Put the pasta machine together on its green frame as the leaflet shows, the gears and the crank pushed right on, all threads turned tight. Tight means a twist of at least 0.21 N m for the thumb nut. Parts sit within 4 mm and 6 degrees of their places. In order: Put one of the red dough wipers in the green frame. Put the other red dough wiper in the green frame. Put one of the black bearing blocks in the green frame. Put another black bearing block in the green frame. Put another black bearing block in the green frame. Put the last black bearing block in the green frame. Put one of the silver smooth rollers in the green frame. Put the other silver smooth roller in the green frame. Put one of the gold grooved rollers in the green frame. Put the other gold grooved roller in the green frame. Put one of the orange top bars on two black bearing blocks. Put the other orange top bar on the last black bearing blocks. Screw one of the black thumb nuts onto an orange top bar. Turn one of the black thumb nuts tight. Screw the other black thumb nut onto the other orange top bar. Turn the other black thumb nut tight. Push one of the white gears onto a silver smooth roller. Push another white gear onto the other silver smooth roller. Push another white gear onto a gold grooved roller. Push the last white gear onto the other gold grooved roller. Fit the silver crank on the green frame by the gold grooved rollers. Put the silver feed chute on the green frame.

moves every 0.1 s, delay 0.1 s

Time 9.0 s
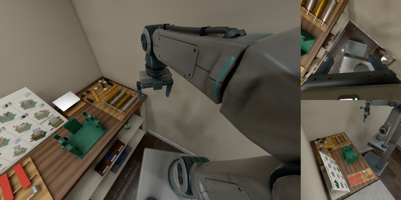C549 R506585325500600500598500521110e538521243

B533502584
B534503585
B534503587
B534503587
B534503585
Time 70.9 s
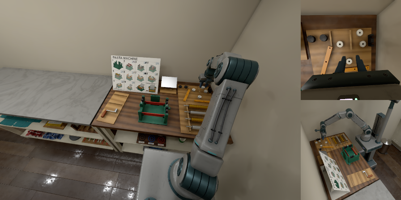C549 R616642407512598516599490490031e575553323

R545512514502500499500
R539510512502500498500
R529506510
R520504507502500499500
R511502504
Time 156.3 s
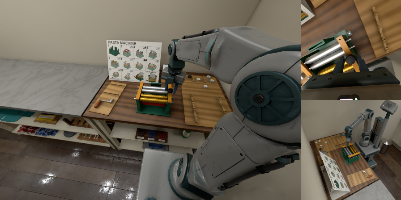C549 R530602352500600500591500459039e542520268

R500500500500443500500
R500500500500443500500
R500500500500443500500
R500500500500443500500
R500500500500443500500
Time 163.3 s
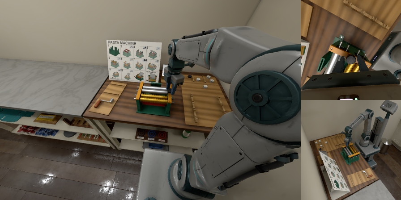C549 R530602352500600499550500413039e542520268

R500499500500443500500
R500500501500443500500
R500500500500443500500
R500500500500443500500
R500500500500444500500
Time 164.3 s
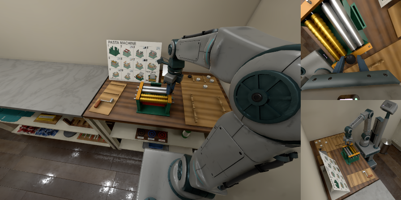C549 R530602352500600499541501591039e542520269

R500499500501443500500
R500500500501443500500
R501500499500443500500
R500500500500443500500
R500500500500443500500
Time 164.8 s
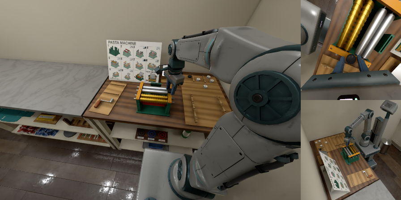C549 R530602352500600499450501587039e542520268

R500500500500443500500
R500500500500456500500
R500500500500478500500
hold
hold
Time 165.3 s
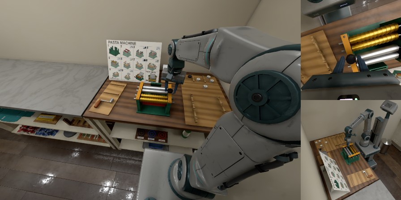C549 R530602352500600499405500532039e542520269

R500500500500500500461
hold
hold
hold
R501500500500513500500
R501500500500535500500
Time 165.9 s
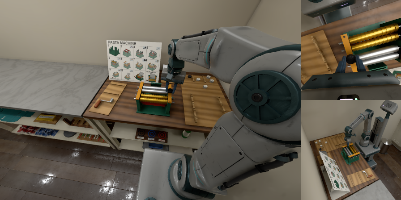C549 R530602352500600499405500532028e542520269

R501500500500551500500
R500500500500556500500
R500500500500557500500
R500500500500557500500
R500499500500557500500
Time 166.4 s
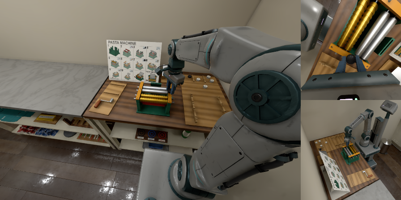C549 R530602352500600499472501596028e542520269

R501499500500557500500
R501499500500557500500
R501499500500557500500
R501499500500557500500
R501499500500557500500
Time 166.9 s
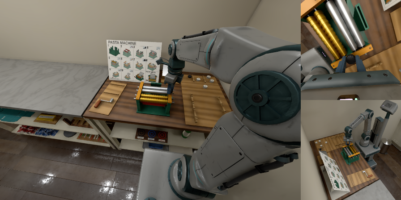C549 R530602352500600499561501579028e542520268

R500499500500557500500
R500499500499557500500
R501499500499557500500
R501499500500557500500
R501499500500557500500
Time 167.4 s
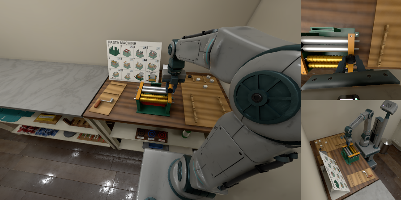C549 R530602352500600499599500487028e542520268

R501499500500557500500
R501499500500557500500
R501499500500557500500
R501499500499557500500
R501499500499557500500
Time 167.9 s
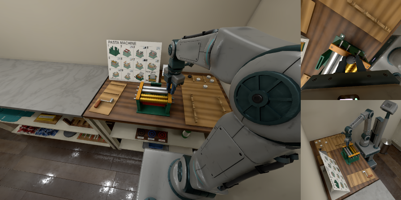C549 R530602352500600500538500408028e542520268

R501499500499557500500
R501499500500557500500
R501499500500557500500
R501499500499557500500
R501499500499545500500
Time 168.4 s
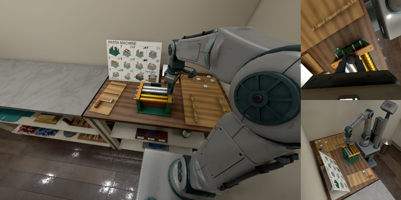C549 R530602352500600500439500421028e542520268

R501499500500522500500
R500499500500506500500
hold
hold
R501499500500500500511
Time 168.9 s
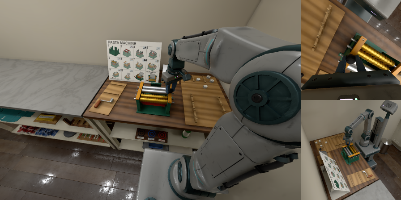C549 R530602352500600499412500452028e542520268

hold
hold
hold
R499501500500487500500
R499501500500465500500
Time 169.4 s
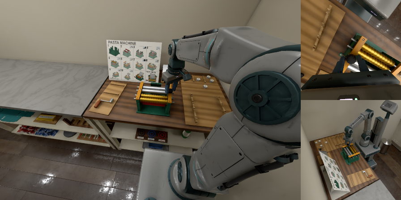C549 R530602352500600500413500450039e542520268

R500500500500449500500
R500500500500444500500
R500500500500443500500
R500500500500443500500
R500500500500443500500
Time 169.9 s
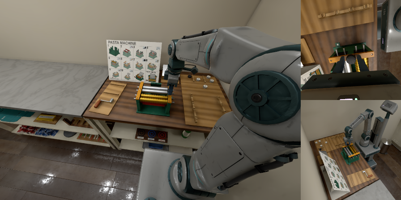C549 R530602352500600499489499401039e542520268

R500500500500443500500
R500500500500443500500
R500500500500443500500
R501500499500443500500
R501500500500443500500
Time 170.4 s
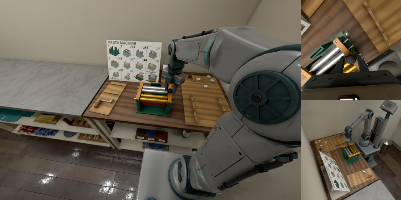C549 R530602352500600499586500450039e542520268

R500500500500443500500
R500500500500443500500
R500500500500443500500
R500499500500443500500
R500500500500443500500
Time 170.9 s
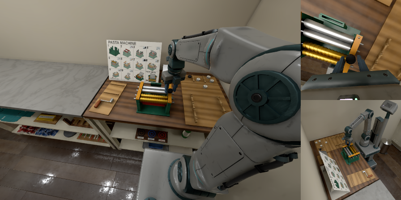C549 R530602352500600499587501550039e542520268

R500500500500443500500
R500500500500443500500
R500500500501443500500
R500500500501444500500
R500500500500444500500
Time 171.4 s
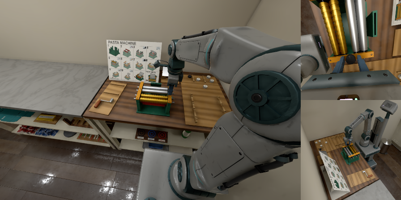C549 R530602352500600500500500600039e542520268

R500500500500443500500
R501500500500443500500
R501499499500443500500
R500500500500443500500
R500500500500456500500
